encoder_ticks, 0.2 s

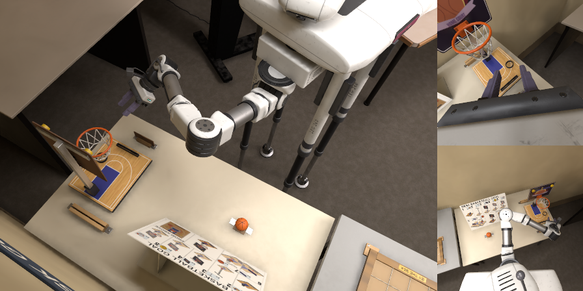R joints -9 107 92 127 131 91 -106, 630 -365 244, 77 -24 -59, -29 -96 1, 40. Torso joints 659. Base. Camera 904 382 1220, -37 -35 -86, -72 70 2
1947,3262,3098,3497,3535,3083,843,40,659,0,0,2048

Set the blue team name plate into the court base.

2063,3238,3175,3483,3526,3209,684,80,658,0,0,2048
